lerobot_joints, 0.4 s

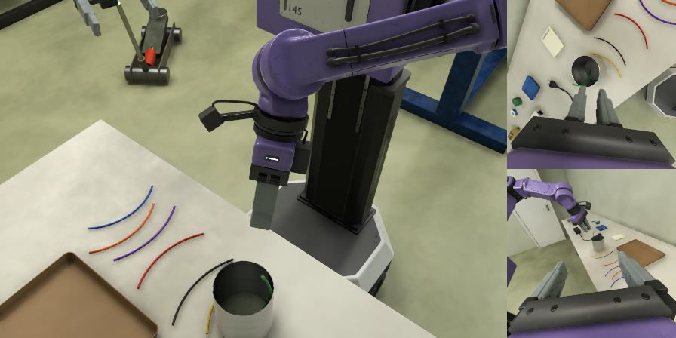R joints 145 98 46 127 132 55 -71, 439 -204 299, 34 91 -26, 94 -35 0, 94. L joints 135 38 50 105 77 79 -25, 561 197 199, 37 11 -92, -80 -48 -37, 22. Torso joints 745. Camera 892 449 742, -53 -43 -74, -63 78 0
{"right_j1.pos": 144.7, "right_j2.pos": 98.5, "right_j3.pos": 45.9, "right_j4.pos": 126.6, "right_j5.pos": 131.7, "right_j6.pos": 54.7, "right_j7.pos": -70.9, "right_grip.pos": 100, "left_j1.pos": 134.6, "left_j2.pos": 38.3, "left_j3.pos": 49.6, "left_j4.pos": 104.9, "left_j5.pos": 76.6, "left_j6.pos": 78.7, "left_j7.pos": -25.1, "left_grip.pos": 24, "t1.pos": 744.9}

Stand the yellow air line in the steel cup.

{"right_j1.pos": 144.7, "right_j2.pos": 98.5, "right_j3.pos": 45.9, "right_j4.pos": 126.6, "right_j5.pos": 131.7, "right_j6.pos": 54.6, "right_j7.pos": -70.8, "right_grip.pos": 100, "left_j1.pos": 131.1, "left_j2.pos": 45.8, "left_j3.pos": 51.9, "left_j4.pos": 113.3, "left_j5.pos": 74.0, "left_j6.pos": 71.3, "left_j7.pos": -0.7, "left_grip.pos": 24, "t1.pos": 744.9}
